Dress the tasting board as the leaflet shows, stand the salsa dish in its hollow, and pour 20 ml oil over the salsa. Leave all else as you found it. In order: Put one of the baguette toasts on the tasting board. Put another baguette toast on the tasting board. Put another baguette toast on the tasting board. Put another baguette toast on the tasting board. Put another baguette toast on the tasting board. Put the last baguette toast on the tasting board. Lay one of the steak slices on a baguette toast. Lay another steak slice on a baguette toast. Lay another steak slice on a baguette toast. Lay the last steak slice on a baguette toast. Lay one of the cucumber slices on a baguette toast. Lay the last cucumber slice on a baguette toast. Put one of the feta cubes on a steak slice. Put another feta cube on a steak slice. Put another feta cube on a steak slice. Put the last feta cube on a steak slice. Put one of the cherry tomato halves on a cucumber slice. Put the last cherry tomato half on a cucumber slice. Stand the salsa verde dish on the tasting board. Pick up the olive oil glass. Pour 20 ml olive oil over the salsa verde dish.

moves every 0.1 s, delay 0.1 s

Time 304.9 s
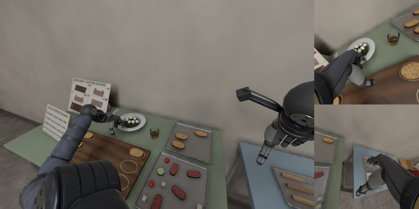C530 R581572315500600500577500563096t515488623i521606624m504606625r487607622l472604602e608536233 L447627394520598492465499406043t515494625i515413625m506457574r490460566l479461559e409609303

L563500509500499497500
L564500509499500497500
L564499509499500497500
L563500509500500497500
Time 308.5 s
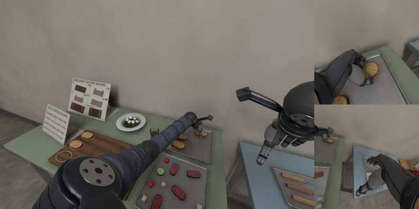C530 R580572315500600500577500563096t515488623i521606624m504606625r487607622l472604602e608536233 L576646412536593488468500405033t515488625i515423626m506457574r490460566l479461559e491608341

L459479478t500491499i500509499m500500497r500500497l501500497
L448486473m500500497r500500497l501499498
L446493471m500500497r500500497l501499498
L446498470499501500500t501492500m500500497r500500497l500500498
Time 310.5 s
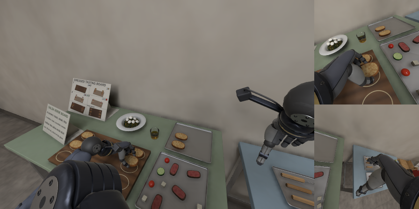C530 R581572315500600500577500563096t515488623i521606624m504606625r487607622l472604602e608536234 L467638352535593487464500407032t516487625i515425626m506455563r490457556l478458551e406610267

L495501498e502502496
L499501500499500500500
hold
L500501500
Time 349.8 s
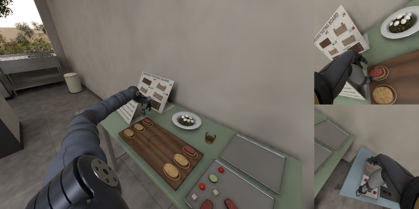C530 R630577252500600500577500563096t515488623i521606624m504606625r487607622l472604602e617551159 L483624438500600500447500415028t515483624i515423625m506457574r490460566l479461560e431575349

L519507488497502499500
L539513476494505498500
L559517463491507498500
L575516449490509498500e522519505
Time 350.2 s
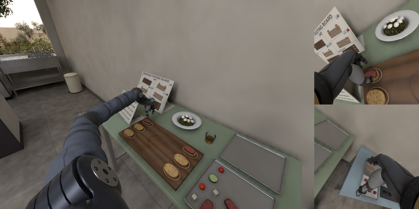C530 R630576252500600500577500563096t515488623i521606624m504606625r487607622l472604602e617551159 L495628431502600493443496418028t515483624i515423625m506457574r490460566l479461560e435581350

L587512435490511499500e528519506
L593505421490513499500e536522506
L594496409491514499500e542523504
L589486400494514500500e548520503
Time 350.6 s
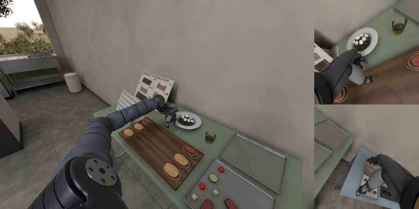C530 R630576252500600500577500563096t515488623i521606624m504606625r487607622l472604602e617551159 L534631399501598478429485431028t515483624i515423625m506457574r490460566l479461560e450589352

L580476394497514499500e552516502
L567468393500514498500e553511500
L552464397502513497500e553506498
L537463404504511496500e551502496
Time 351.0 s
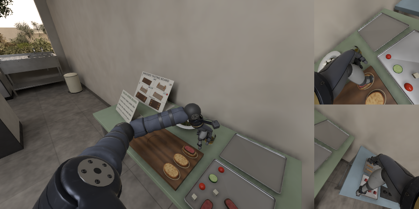C530 R630576252500600500577500563096t515488623i521606624m504606625r487607622l472604602e617551159 L564622359497597476417484446028t515483624i515423625m506457574r490460566l479461560e468594353

L523465415505509495500e546499494
L513469428505508495500e540497494
L506475442504506495500e532496494
L502481458503504495500e523496495
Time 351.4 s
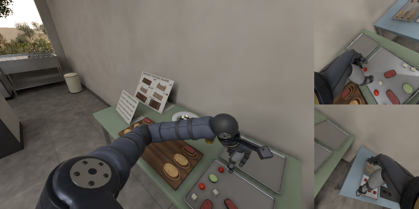C530 R630576252500600500577500563096t515488623i521606624m504606625r487607622l472604602e617551159 L576607321501599484410494458028t515483624i515423625m506457574r490460566l479461560e488594351

L500488474502503497500
L499495488
hold
L500500500499500499500
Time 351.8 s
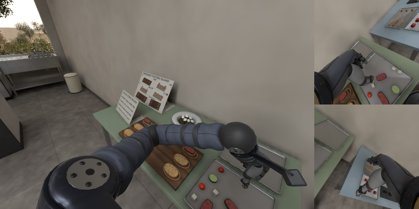C530 R630576252500600500577500563096t515488623i521606624m504606625r487607622l472604602e617551159 L577601308505599488408500462028t515483624i515423625m506457574r490460566l479461560e496593349

hold
L500500501500500500500
hold
L500502500t500501500i500499500
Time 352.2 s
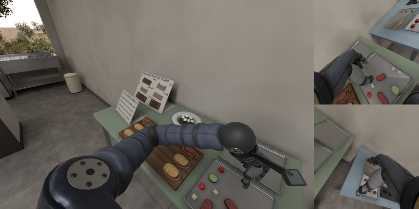C530 R630576252500600500577500563096t515488623i521606624m504606625r487607622l472604602e617551159 L577601308505599487408500462028t515483624i515423625m506457574r490460566l479461560e496593349

L500513500
L500527500
L499543500
L499554500
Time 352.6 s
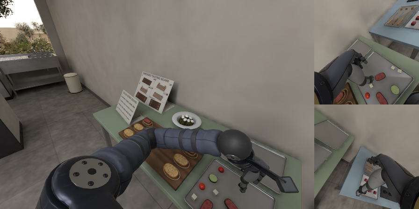C530 R630576252500600500577500563096t515488623i521606624m504606625r487607622l472604602e617551159 L577610308505599487408500462029t515484624i515422625m506457574r490460566l479461560e493596348

L500559501
L500558500500500500500
L499548500e484515493
L499534500
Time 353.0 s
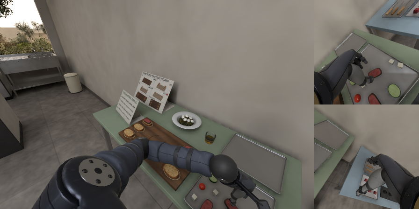C530 R630576252500600500577500563096t515488623i521606624m504606625r487607622l472604602e617551159 L577635308505599487408499462030t515484624i515422625m506457574r490460566l479461560e484607344

L500517500
hold
hold
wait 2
L500507500
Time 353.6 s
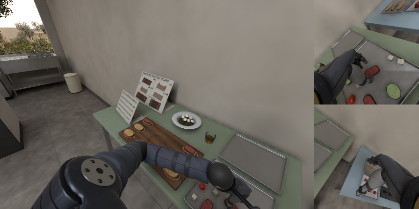C530 R630576252500600500577500563096t515488623i521606624m504606625r487607622l472604602e617551159 L577641308505599487408500461030t515484624i515422625m506457574r490460566l479461560e481609343

L500515499
L500518499
L500517500t500495500i500504500
L500511500i500505500
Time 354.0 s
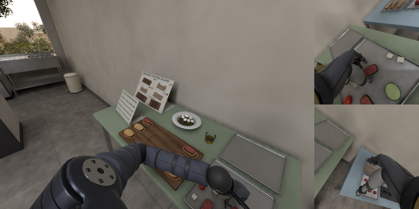C530 R630576252500600500577500563096t515488623i521606624m504606625r487607622l472604602e617551159 L577647308505599487408500462029t515484624i515422625m506457574r490460566l479461560e480612341

Lt500495500i500505500
Lt500495500i500505500
Lt500496500i500505500
Lt500496500i500505500
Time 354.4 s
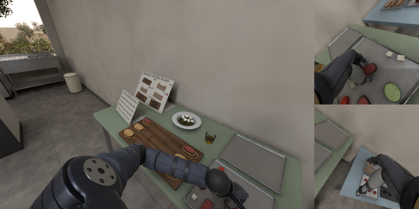C530 R630576252500600500577500563096t515488623i521606624m504606625r487607622l472604602e617551159 L577649308505599487408500462020t515478625i515428625m506457574r490460566l479461560e480612341

Lt500495500i500505500
L499498500t500498499i500503499
L499487501t500494498i501507498m500500498r500500498l500500498
L496475504t500492498i501508498m500500497r500500497
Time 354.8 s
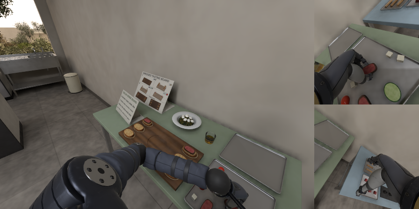C530 R630576252500600500577500563096t515488623i521606624m504606625r487607622l472604602e617551159 L577647308505599487408500461017t515476624i515431625m506457573r490460566l479461559e480611341

L482469515500499500500m500500497l501500497
L467470527500497500500m500500497r500500497e467476520
L456479535500496500500m500500497r500500497l501500498
L452489539500496500500t501493499m500500497l500500498
